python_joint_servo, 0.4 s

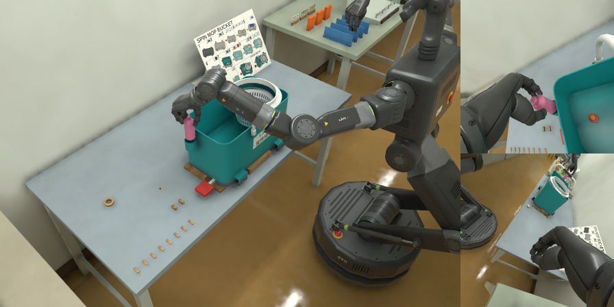R joints 114 69 -90 91 -52 87 119, 453 -322 986, 0 -1 -100, 6 100 -1, 0, tips 16 42 124, 24 51 125, 6 49 125, -10 42 60, -21 40 55. L joints 92 67 -49 52 69 -78 -5, 555 650 989, 1 0 -100, -96 -27 -1, 30, tips 15 -22 124, 24 -67 125, 6 -67 125, -10 -43 56, -22 -41 51. Torso joints 195. Base. Camera -223 1315 1848, 47 -53 -71, -75 -66 0
right.servo_j([1.987, 1.200, -1.564, 1.583, -0.900, 1.521, 2.085])
right.gripper.move(0.000)
right.move_thumb(0.016, 0.042, 0.124)
right.move_index(0.024, 0.051, 0.125)
right.move_middle(0.006, 0.049, 0.125)
right.move_ring(-0.010, 0.042, 0.060)
right.move_little(-0.021, 0.040, 0.055)
left.servo_j([1.604, 1.170, -0.861, 0.914, 1.202, -1.355, -0.089])
left.gripper.move(0.030)
left.move_thumb(0.015, -0.022, 0.124)
left.move_index(0.024, -0.067, 0.125)
left.move_middle(0.006, -0.067, 0.125)
left.move_ring(-0.010, -0.043, 0.056)
left.move_little(-0.022, -0.041, 0.051)
torso.move(0.195)
base.move(0.000, 0.000, 0.000)

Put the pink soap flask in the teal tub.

right.servo_j([1.990, 1.201, -1.562, 1.584, -0.900, 1.523, 2.087])
right.move_thumb(0.016, 0.045, 0.123)
right.move_index(0.024, 0.049, 0.125)
left.servo_j([1.602, 1.184, -0.919, 0.918, 1.247, -1.320, -0.080])
left.gripper.move(0.015)
left.move_thumb(0.016, -0.033, 0.122)
left.move_index(0.023, -0.061, 0.124)
left.move_middle(0.006, -0.061, 0.123)
left.move_ring(-0.010, -0.043, 0.055)
left.move_little(-0.021, -0.041, 0.051)
torso.move(0.194)
